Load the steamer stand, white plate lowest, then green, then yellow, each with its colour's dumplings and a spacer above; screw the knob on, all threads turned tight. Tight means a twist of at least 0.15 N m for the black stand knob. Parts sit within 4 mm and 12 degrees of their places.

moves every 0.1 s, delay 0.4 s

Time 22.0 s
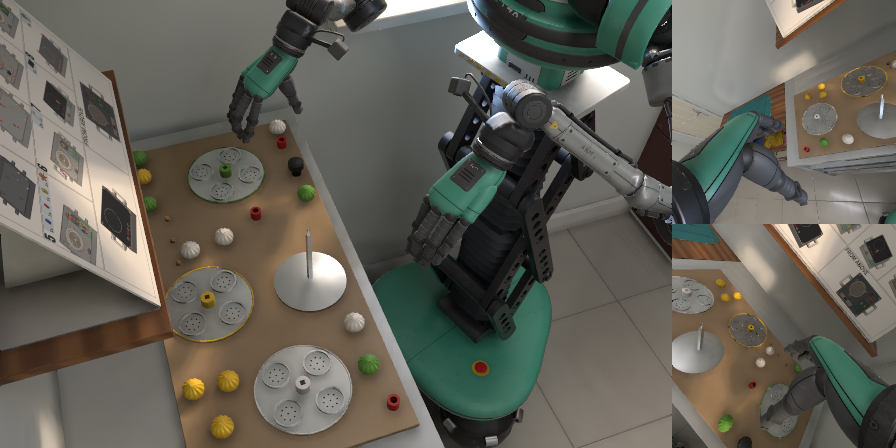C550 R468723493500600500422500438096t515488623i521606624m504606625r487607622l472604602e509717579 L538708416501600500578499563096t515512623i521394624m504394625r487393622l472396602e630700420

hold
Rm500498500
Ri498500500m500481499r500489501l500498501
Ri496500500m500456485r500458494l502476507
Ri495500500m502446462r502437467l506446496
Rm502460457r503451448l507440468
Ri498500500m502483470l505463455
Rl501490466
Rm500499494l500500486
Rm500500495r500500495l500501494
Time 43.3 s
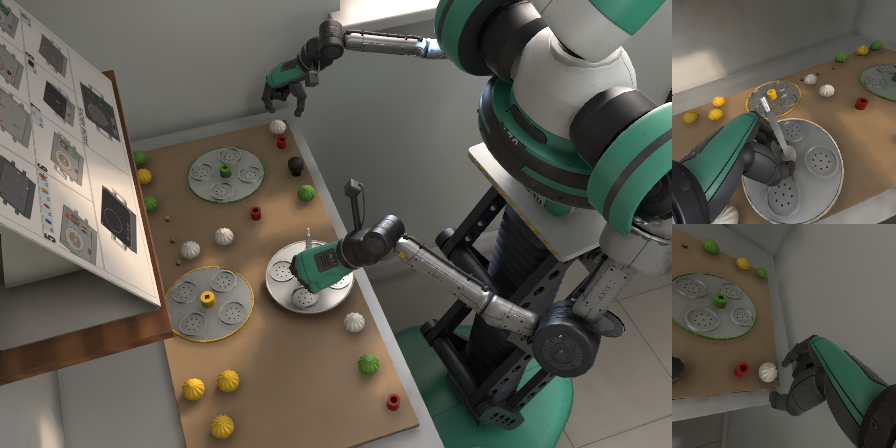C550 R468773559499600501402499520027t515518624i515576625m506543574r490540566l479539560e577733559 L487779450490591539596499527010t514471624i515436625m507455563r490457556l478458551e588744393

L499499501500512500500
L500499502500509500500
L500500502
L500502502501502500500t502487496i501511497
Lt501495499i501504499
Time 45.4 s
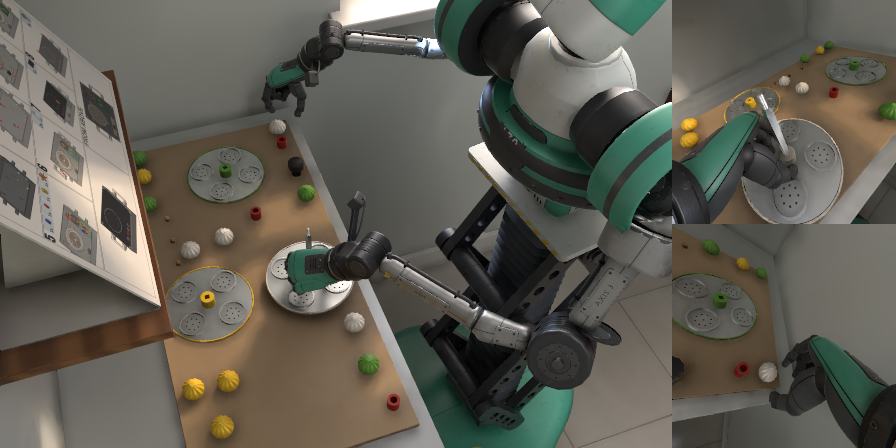C550 R468773559499600501402499520027t515518624i515576625m506543574r490540566l479539560e577733559 L487780450501591541600499500020t515478625i515429625m507456572r490460564l479461559e583740386

R488522497
R493520498 L500500500
R498512499
R500504499
hold
Rt500503500i500498500
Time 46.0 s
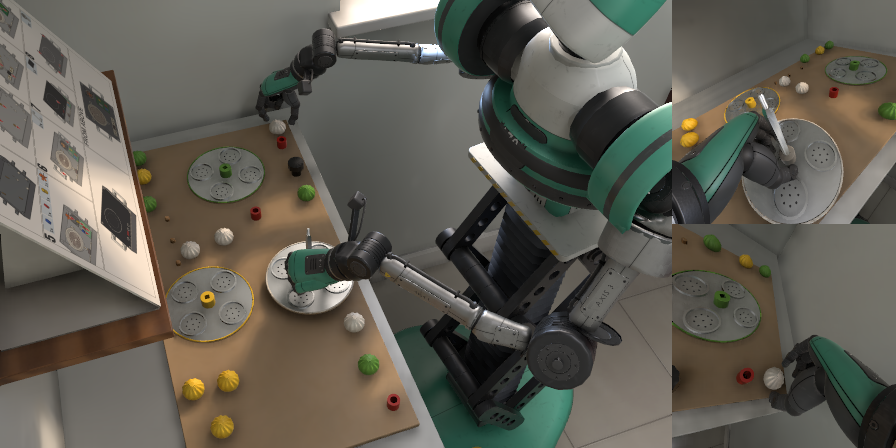C550 R464781557499600500402500519027t515518624i515576625m506543574r490540566l479539560e573735557 L486780450501591541600499500020t515478625i515429625m507456574r490460566l479461559e583740386

Rt500505500i500496500
R500501501i500496500
Rt500504500i500496500
R500500500t500504500i500496500
Rt500499500i499500500
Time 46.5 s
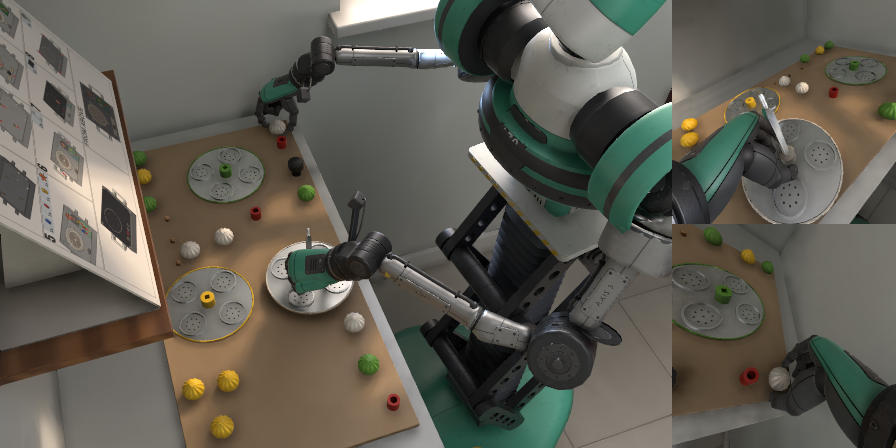C550 R464782557499600500402499519025t515519624i515575625m506543574r490540566l479539560e573735557 L487780450501591541600499500020t515478625i515429625m507456574r490460566l479461559e583740386

Rt500503499i500497499m500500499r500500498l500500499
Rm500500497r500500497l500500497
Rt501504500i501496500r500500497
Rm500500497r500500497l500500497
Rm500500497r500501498l500501498
Rt500504499i500496499
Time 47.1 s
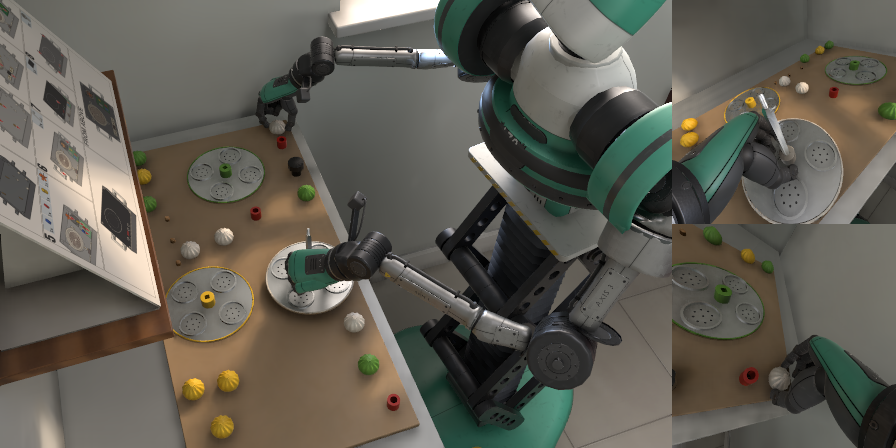C550 R464782557499600500402499519020t515523624i515572625m506543573r490540565l479539558e573735557 L487780450501591541600499500020t515478625i515429625m507456574r490460566l479461559e583740386

Rt500505499i500495499r500501499
L500498499
L500490493
R500498500 L501482486500499500500
R501487499500499500500 L505482478500498500500
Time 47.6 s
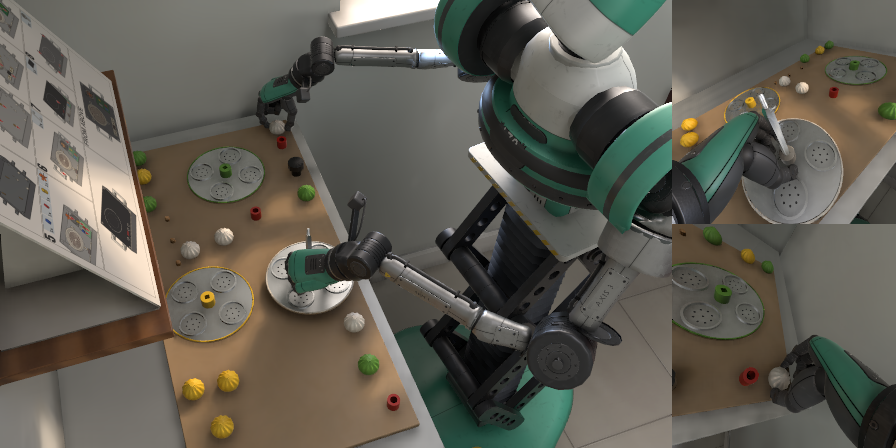C550 R464782557499600500402499519019t515523624i515571625m506543569r490541561l478540555e573735557 L487780450501591541600499500020t515478625i515429625m507456574r490460566l479461559e583740386

R501477495500497500500 L511486473500498500500t500502500i500497500e514493478
R502475484500495500500 L523494470500498500500t500505500i500495500
R503479472500493500500 L534499469501498500500
R504483460500491500500 L541504469501497500500
R504485452500490500500 L541504470i500499500
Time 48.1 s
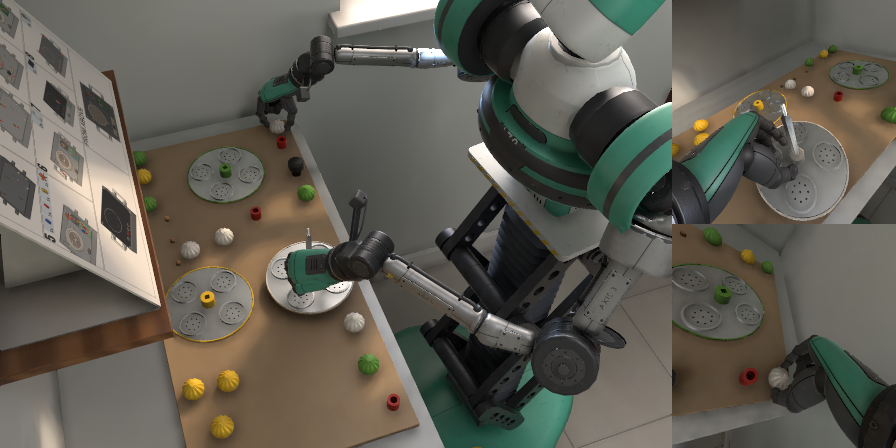C550 R464778556499600500401499517018t515524624i515570625m506543568r490541561l478540555e573734558 L489773441500591541600499502021t515478625i515428625m507456574r490460566l479461559e586738379

R504490448500489500500 L534504475500498500500
R504494447500488500500 L524503482
R504498448500488500500 L513502491
R504500448499489500500
R505501447499489500500 L500500500
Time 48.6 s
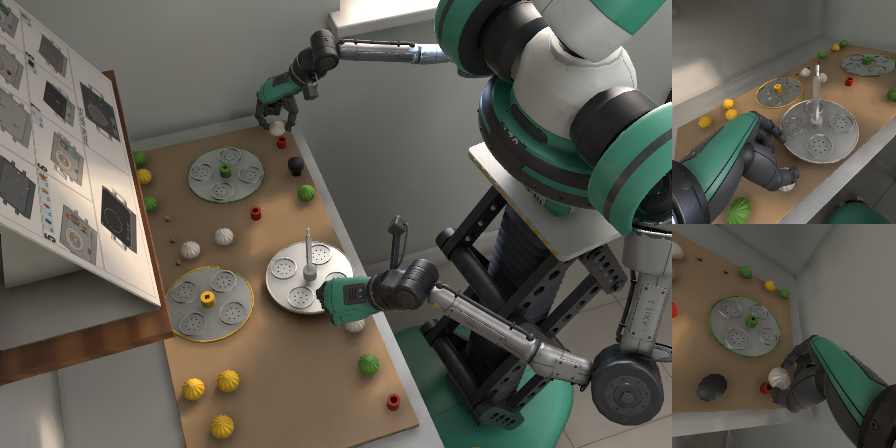C550 R466770538499600500400499503018t515524624i515570625m506543568r490541561l478540555e572734558 L506774427498591541600500506027t515482625i515424625m507456574r490460566l479461559e608734367

R505501447499488500500
R505501447500488500500
R505501447500489500500
R504501447499489500500
R504502447499489500500
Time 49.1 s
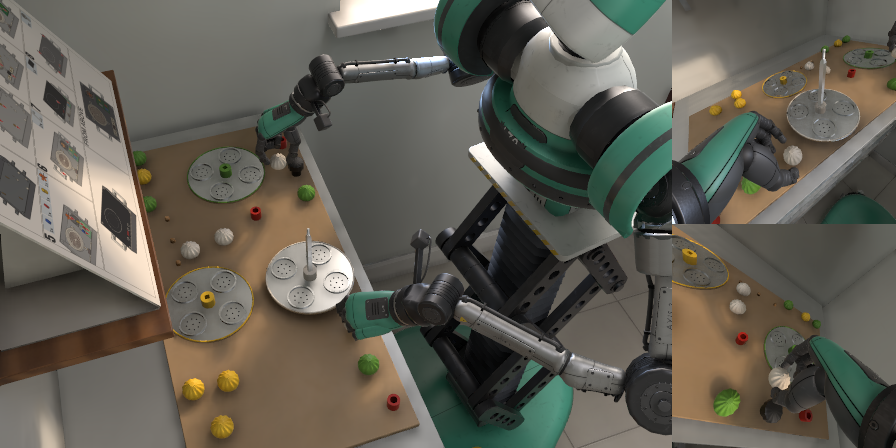C550 R468770507499600500402499480018t515524624i515570625m506543568r490541561l478540555e565738555 L511774423497591541600499507027t515482625i515424625m507456574r490460566l479461559e612732365

R505502447499489500500
R505501447499488500500
R505500447499488501500
R505500449500489501500
R504501459500491500500
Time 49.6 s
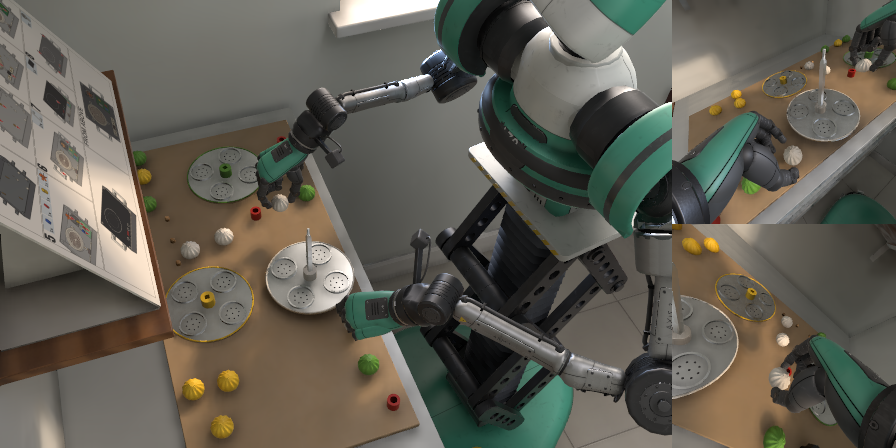C550 R470771482499600500407499462017t515524624i515570625m506543568r490541561l478540555e553743546 L511774423498591541600499507027t515482625i515424625m507456574r490460566l479461559e612732365

R503501470499494500500
R502500484499497500500
hold
hold
hold
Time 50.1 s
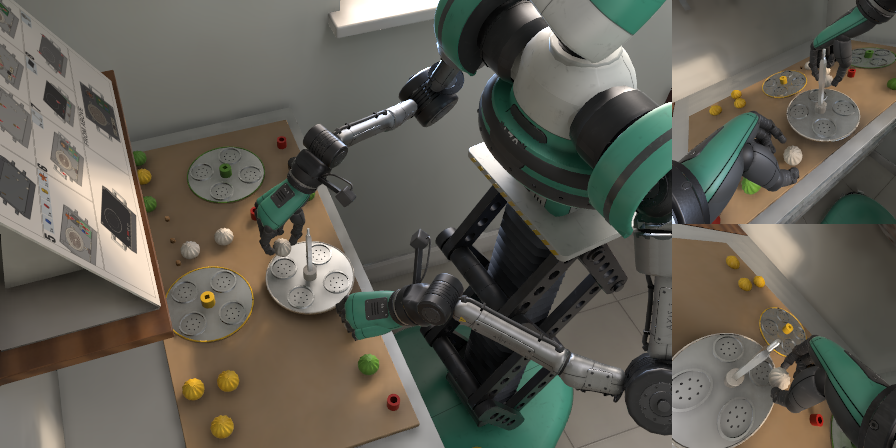C550 R473772457499600500416499446017t515524624i515570625m506543568r490541561l478540555e544746534 L511774423498591541600499507027t515482625i515424625m507456574r490460566l479461559e612732365

hold
hold
hold
hold
hold
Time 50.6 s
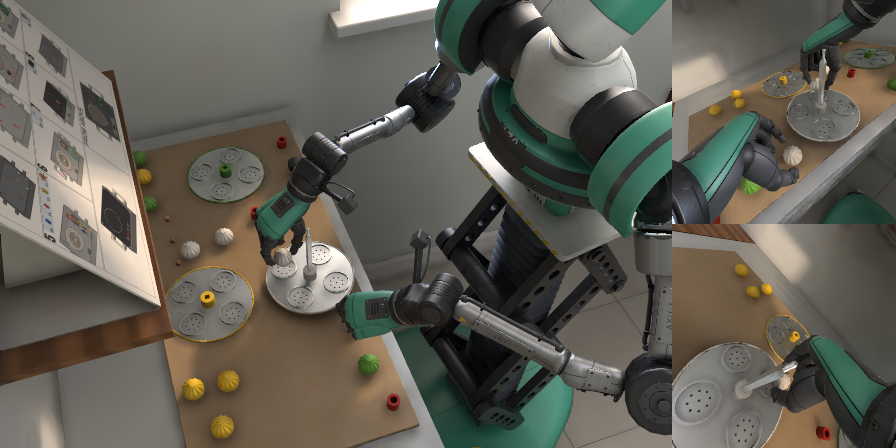C550 R473772455499600499417499445017t515524624i515570625m506543568r490541561l478540555e544746533 L511774423498591541600499507027t515482625i515424625m507456574r490460566l479461559e612732365

R499507501 L494510502
R498514501 L489521504
R498516501 L490524504501500500500
R499513500 L495521502
R500507500500500500500 L499513501
R501502500
hold
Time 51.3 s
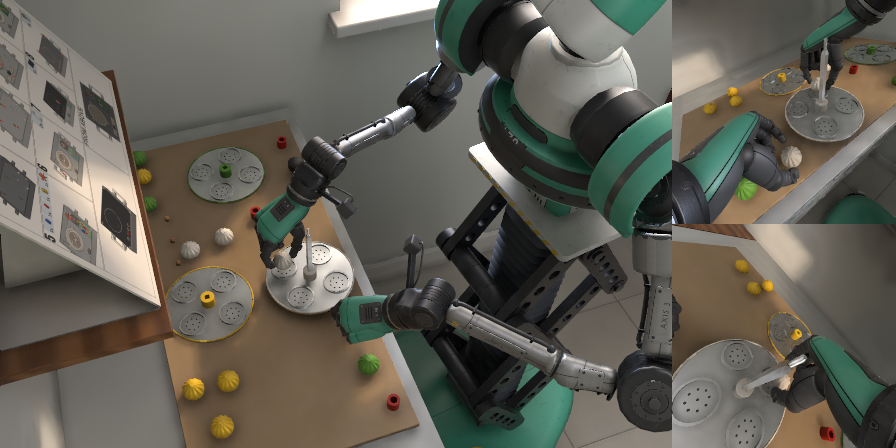C550 R472776455499600500417499445017t515524624i515570625m506543568r490541561l478540555e545746534 L508781425498591542600499507027t515482625i515424625m507456574r490460566l479461559e609735368

Rt501503500i500497500 Lt500496500i500503500
Rt500501500i500499500 L500500500t500494500i500505500
R500500500t500499500i500501500 Lt500494500
Rt500498500i500501500 L500500500t500495500i500505500
Rt500498500i500502500 Lt500498500i500505500
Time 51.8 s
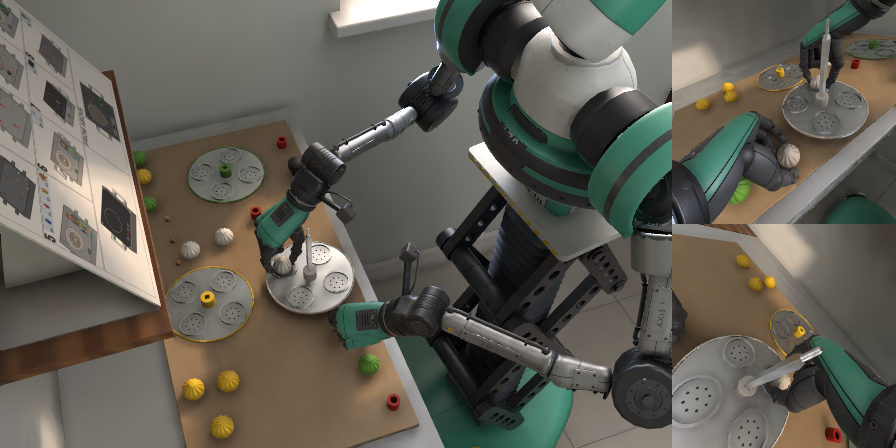C550 R472778455499600500417499445018t515524624i515570625m506543568r490541561l478540555e545746534 L508785425498591542600499507025t515481625i515426625m507456574r490460566l479461559e609735369

Rt500497500i500503500 Lt500497499i500504499r500500499
Rt500496500i500504500 Lt500496499m500500497r500500497l500500498
Rt500496500m500500502r500500502l500500501 Lt500493499i500505499
Rm500500504l500500502 L500500500m500500497r500500497l500500497
Rm500500504 Lm500500497r500499498
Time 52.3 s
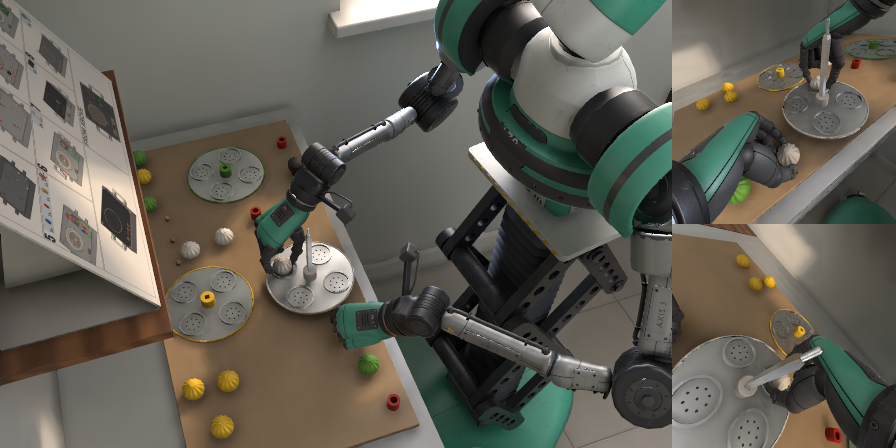C550 R472778455499600500417499445021t515522624i515573625m506543568r490541561l478540555e545746534 L508785425498591542600499507019t515477625i515429626m507456574r490460566l479461559e609735369

Rt500499500m500500503r500500502l500500502 Lt500495499i501505499r500499498l500499498
hold
Rm500501501r499500502
Rr500499502l501499502
Rl501499501
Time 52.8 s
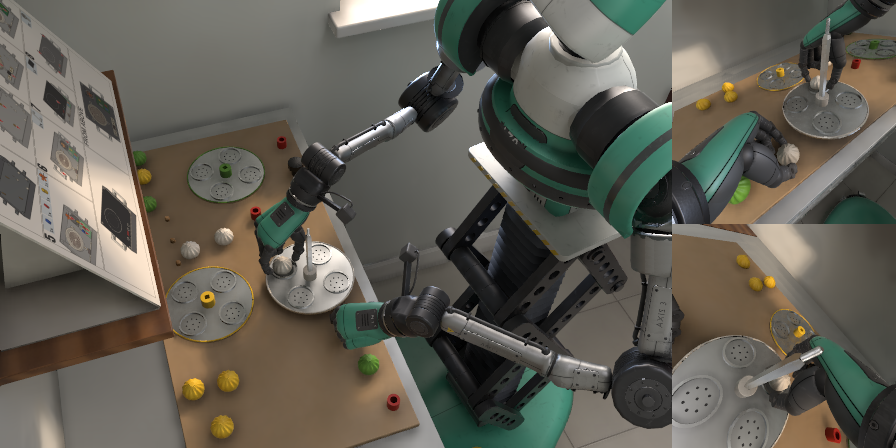C550 R472778455499600500417499445027t515518624i515576625m506543573r490541564l478540558e545746534 L508785425498591542600499507017t515475625i515430625m507456569r490459561l479460555e609736369

R499498501m500500501 L500498500
R495490506500499499500 L500488501500498500500
R489481511499498499500 L499477503500497500500
R479481513498497498500 L496474513500494500500
R470486512497495497500 L491477524500491500500
R460493514496494497500 L486486535500488500500e481519530
R453498516495493496500 L484494540500487500500e478521538
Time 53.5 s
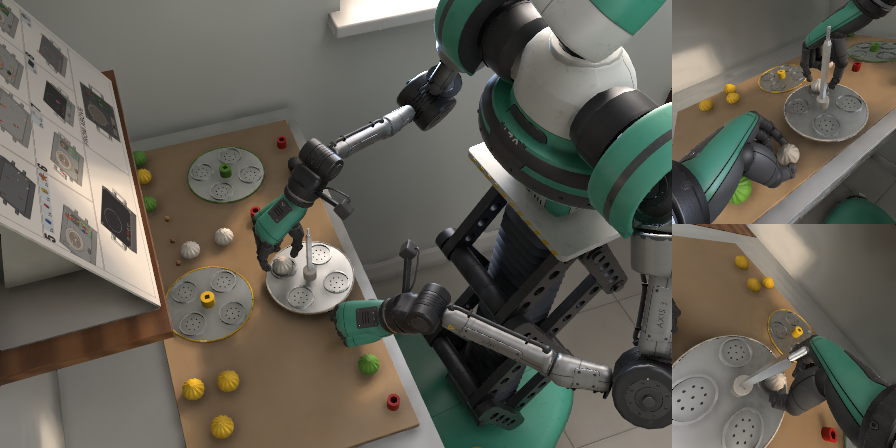C550 R469773458500600499418499443027t515518624i515576625m506544574r490540566l479539559e543745535 L507779426496591542599499510017t515475624i515430625m507456569r490459561l479460555e609735369

R449502516495492496500 L486499536499488500500e482517537
R449503516495492496500 L490500527499491500500
R450504516495492496500 L495500514
R452505515495493496500 L499500504
R460504512496494497500
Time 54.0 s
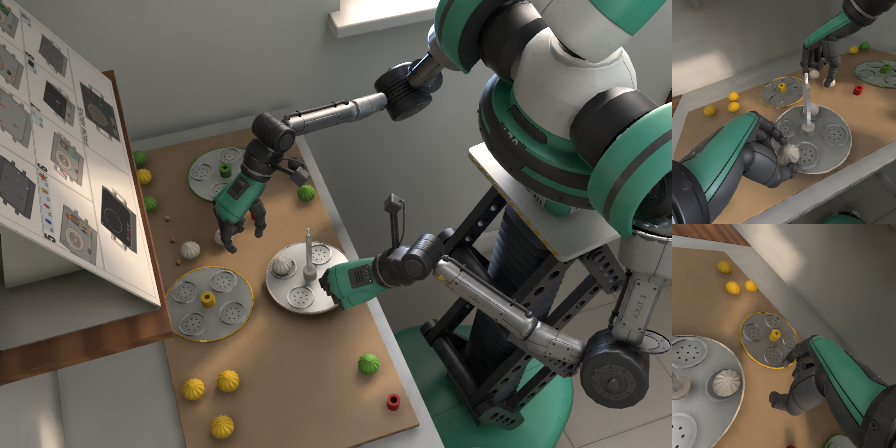C550 R446771466508599492426500433027t515518624i515576625m506544574r490540566l479539559e529740535 L500774443488591540595499531016t515475624i515430625m507456569r490459561l479460555e601744384

R472503508497496498500
R486502505499498500500
R496501502
hold
R501500500500500500500
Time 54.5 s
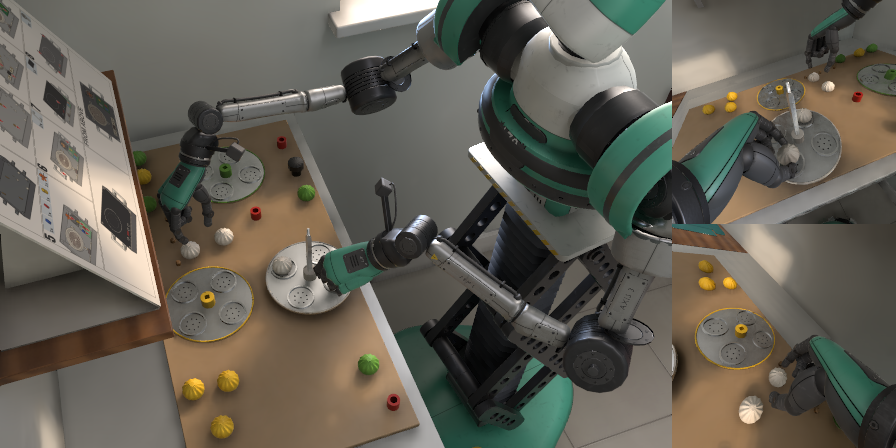C550 R427773472515598486433500426027t515518624i515576625m506544574r490540566l479539559e512731528 L499774445487591539595500533016t515475624i515430625m507456569r490459561l479460555e599745388

hold
hold
hold
hold
hold
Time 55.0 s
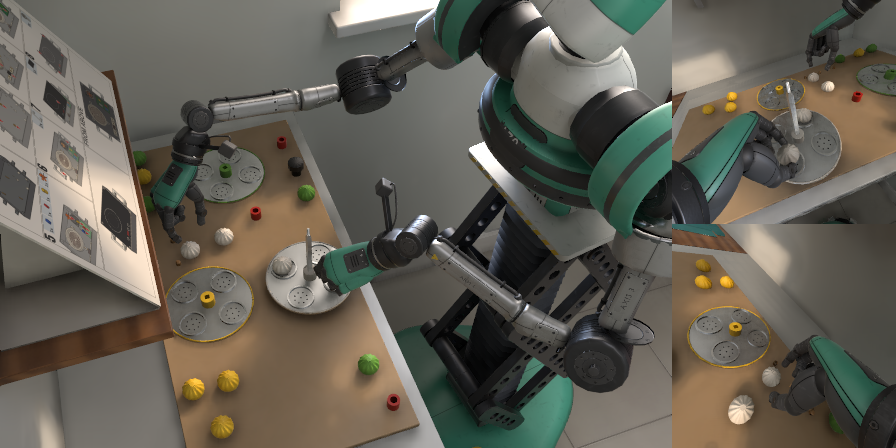C550 R426773473515598486433499426027t515518624i515576625m506544574r490540566l479539559e511730527 L499774445487591539595500533016t515475624i515430625m507456569r490459561l479460555e599745388

R499510494 L501506500
R497520488 L501512500
R498523489 L501514500
R499520494 L500512499
R500512498 L501507500
hold
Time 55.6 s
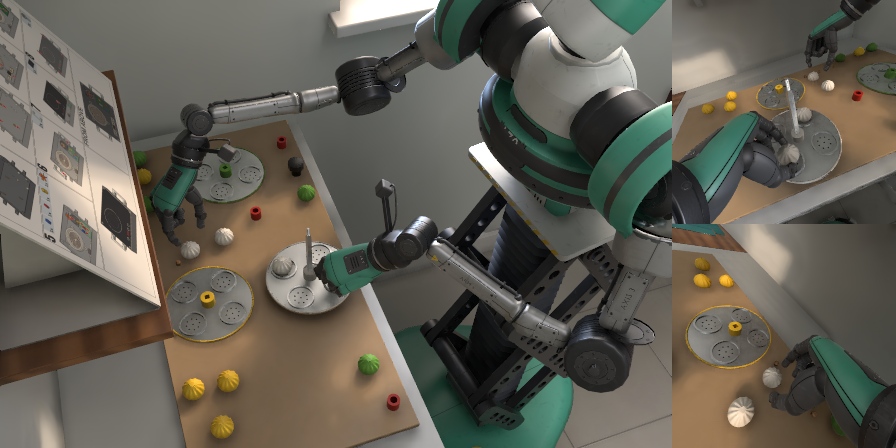C550 R425779470515598486433500426027t515518624i515576625m506544574r490540566l479539559e511730524 L499777446487591539595500532016t515475624i515430625m507456569r490459561l479460555e600746388

Ri499503500
Rt500503500i499498500 Lt500498500i500503500
Rt500505500i499496500 Lt500499500i500501500
R500501500t500505500i500496500 Lt500501500i500499500
Rt500505500i500495500 L500500500t500502500
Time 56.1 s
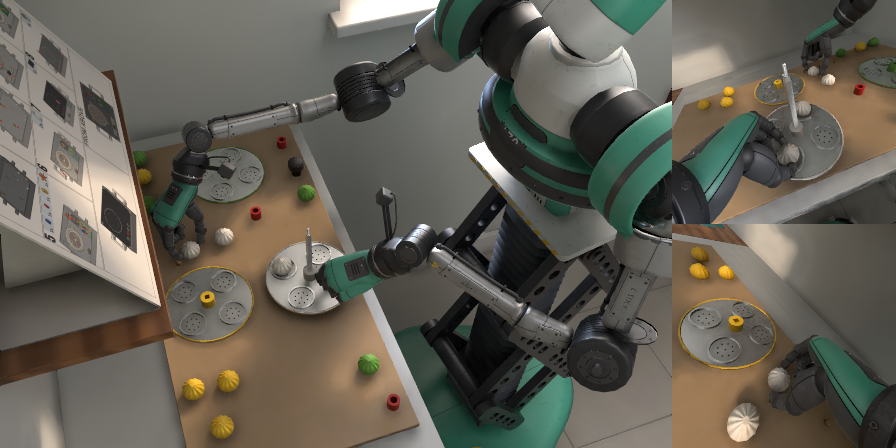C550 R425783469515598485433499426026t515518624i515574625m506544574r490540566l479539559e511730522 L500779446487591539595500532016t515474624i515430625m507456569r490459561l479460555e601746388

R500500500t500504500i500495500 L500500500t499503500i500498500
Rt500502500i500498500m500500499 Lt499504500i500498500
Rt501504499i501497499m500500497r500500498l500500498 Lt499508500i500495500m500500501r500500501l500500501
Rt501506499i501494499r500500497 Lt499509500m500500503r500500502l500500502
Rt500506499m500500497l500500497 Li500498500m500500504r500501503l500501503
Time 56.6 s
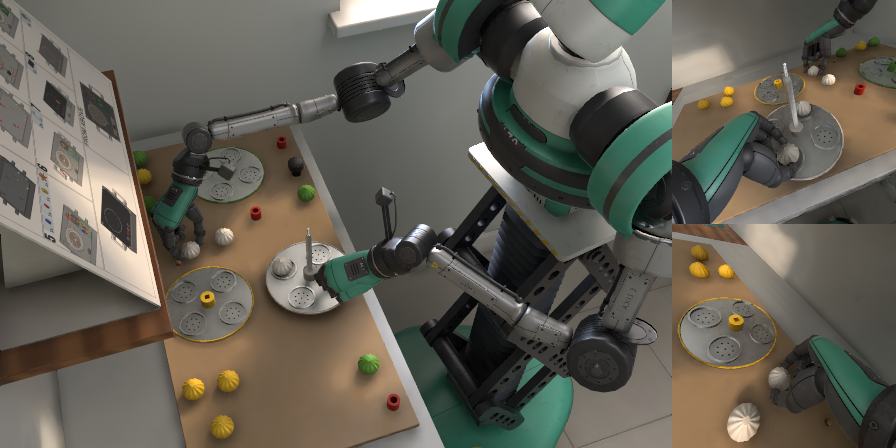C550 R425783469515598486433499426020t515523625i515570626m506544574r490540566l479539559e511731522 L500779446487591539595500532018t516475624i515428625m507456569r490459561l479460555e601746388

Rm500500497r500500497 Lt500502500m500500504r500501503
Rl500501498
Rm500500498r499501498 Lr500500502l501500501
hold
hold
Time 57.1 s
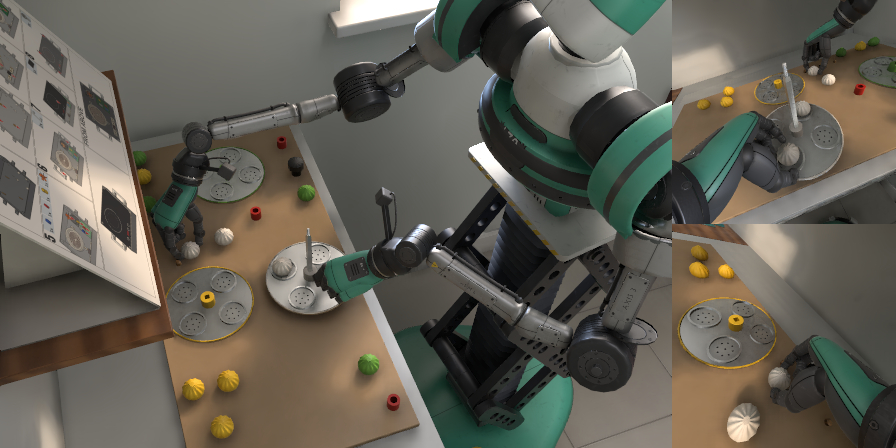C550 R425783469515598486433499426018t515524624i515569625m506544570r491540562l479539556e511730522 L500780446487591539595500532029t515484624i515424625m507456573r490460564l478461558e601746388

R502487499500498500500 L503489492500501500500
R506476497500495500500 L507479482500503500500
R517475490500491500500 L512478470500506500500
R531482483500487500500 L516485461500509500500t500497500i500503500
R541486478500484500500 L519492454501512500500t500495500i500505500e523473453
R546489475500482500500 L521498450501513500500i500505500e526467452
